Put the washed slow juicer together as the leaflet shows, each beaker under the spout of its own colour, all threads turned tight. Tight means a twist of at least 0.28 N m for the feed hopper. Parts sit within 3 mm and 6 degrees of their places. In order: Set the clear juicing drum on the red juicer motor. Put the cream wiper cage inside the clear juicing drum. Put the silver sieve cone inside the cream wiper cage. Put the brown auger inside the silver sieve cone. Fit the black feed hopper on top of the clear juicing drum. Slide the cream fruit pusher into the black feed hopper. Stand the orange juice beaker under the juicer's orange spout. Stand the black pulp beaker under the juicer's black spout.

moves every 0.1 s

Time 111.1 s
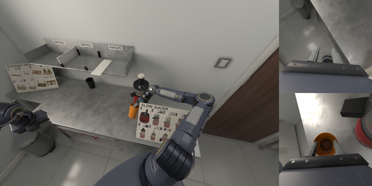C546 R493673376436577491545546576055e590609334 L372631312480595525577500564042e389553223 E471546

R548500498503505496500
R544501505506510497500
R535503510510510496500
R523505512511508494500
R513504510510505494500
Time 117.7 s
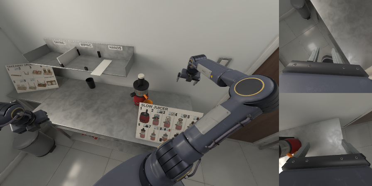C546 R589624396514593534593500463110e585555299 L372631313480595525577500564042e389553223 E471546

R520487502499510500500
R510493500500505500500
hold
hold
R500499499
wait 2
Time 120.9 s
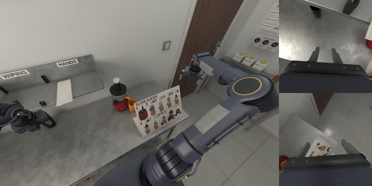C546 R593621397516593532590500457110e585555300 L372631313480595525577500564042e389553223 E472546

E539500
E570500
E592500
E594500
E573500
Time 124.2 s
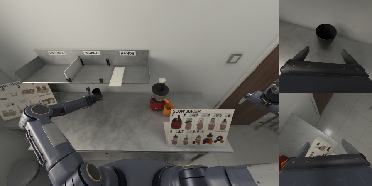C546 R662621332529593521559500419110e609555251 L396683411485566574598500520110e389598306 E500546

L494502516497499500500
L495502520497500500500
L495500521497500500500
L496500521497500499500
L496501521497500499500
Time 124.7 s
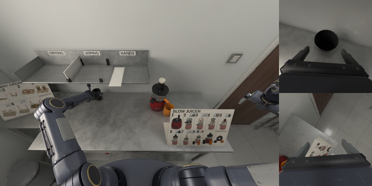C546 R662621332529593521559500419110e608555251 L393684422485570570598500521110e399598316 E500546

L495503519497500499500
L495502517497500499500
L497501514497500500500
L498501510498500500500
hold
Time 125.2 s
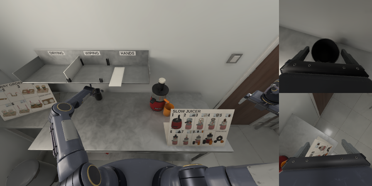C546 R662621332529593521559500419110e609555251 L392685431486574566598500521110e401612320 E500546

hold
hold
L499499499500500500460
L499499499500500500460
L500499499500500500460
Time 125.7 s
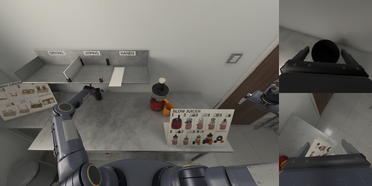C546 R662621332529593521559500419110e609555251 L392685431486574565598500521110e402612320 E500546

L500499499
L500499499500500500460
L500500499500500500460
L500500499500500500490
L500500499500500500490
L500500499500500500490
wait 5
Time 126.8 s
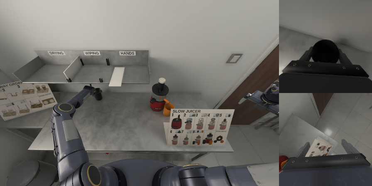C546 R662621332529593521559500419110e609555251 L392685431486574565598500521081e402612320 E500546

L502493496500501500500
L506487493500502500500
L516488485501504500500
L529495475501506500500
L537498468500508500500
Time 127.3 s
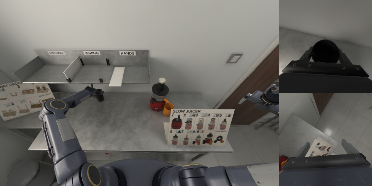C546 R662621332529593521559500419110e609555251 L401682423491574567599501513081e399601316 E500546

L542499466500509500500
L543500467500510500500
L545500468499510499500
L546499469499509499500
L547498471500509500500
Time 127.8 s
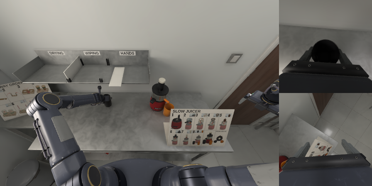C546 R662621332529593521559500419110e608555251 L425681406503574567600500495081e401586313 E500546

L548497474500509500500
L548496478500509500500
L550496480500509500500
L552496481500510500500
L552495484500510500500
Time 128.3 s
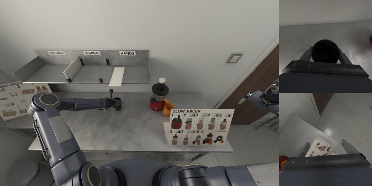C546 R662621332529593521559500419110e609555251 L453680394514574565597501478081e401586313 E500546

L553495487500509499500
L552496489500509499500
L553497491500510500500
L553497492500509500500
L554498493500509500500
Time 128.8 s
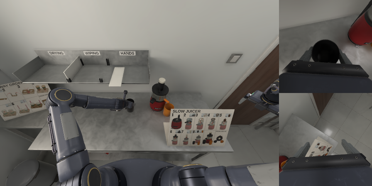C546 R662621332529593521559500419110e608555251 L483678389526574562592501461081e413586321 E500546

L552500493500509500500
L552502492500508499500
L551504491500505499500
L546505491
L537504491e525514511
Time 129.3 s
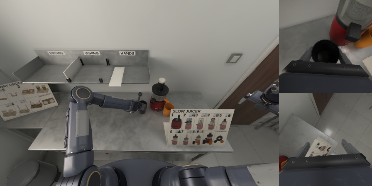C546 R662621332529593521559500419110e608555251 L510680385532574559588500452081e429591329 E500546

L525503493
L512501496
hold
L499499499
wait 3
L498499499
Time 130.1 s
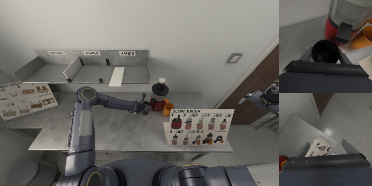C546 R662621332529593521559500419110e608555251 L515681384532574559588500453081e434594331 E500546

hold
hold
hold
L508501498
L517503497501499501500
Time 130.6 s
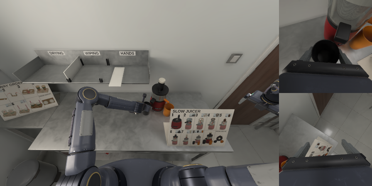C546 R662621332529593521559500419110e608555251 L518682384532574559588500453081e435595331 E500546

L518504497
L514503497500500500500
L509502497
L506502497
L503501497
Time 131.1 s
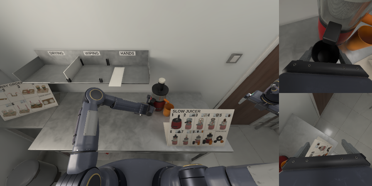C546 R662621332529593521559500419110e608555251 L524684383531574559588501453081e442597332 E500546

L501500498
hold
hold
L500500499
L500501499
L500501499
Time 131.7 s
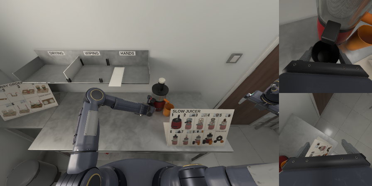C546 R662621332529593521559500419110e608555251 L524685383531574559588501453081e442598333 E500546

L499501499500500500519
hold
hold
hold
hold
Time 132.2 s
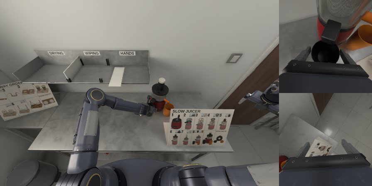C546 R662621332529593521559500419110e608555251 L524685383531574559588501453100e442598333 E500546

hold
L499498498
L496491493
L492482486500500500510
L489475480
L487472477
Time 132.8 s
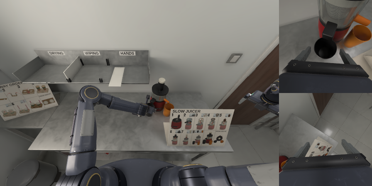C546 R662621332529593521559500419110e608555251 L521677376531574559588501453100e439592331 E500546

L484470473
L482472473
L483477477
L487485484500500500500
L493493491
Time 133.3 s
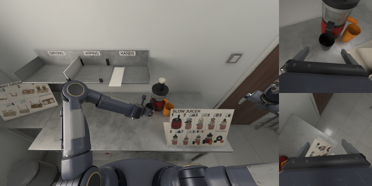C546 R662621332529593521559500419110e608555251 L513665365531574559588501453110e430579324 E500546

hold
L499499499
hold
hold
hold
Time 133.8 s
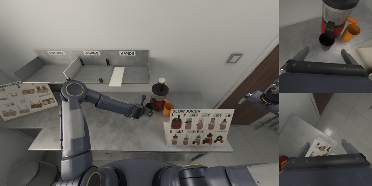C546 R662621332529593521559500419110e608555251 L513665365531574559588501453110e430579324 E500546

hold
hold
hold
hold
hold
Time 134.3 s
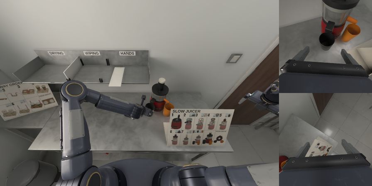C546 R662621332529593521559500419110e608555251 L513665365531574559588501453110e430579324 E500546

done
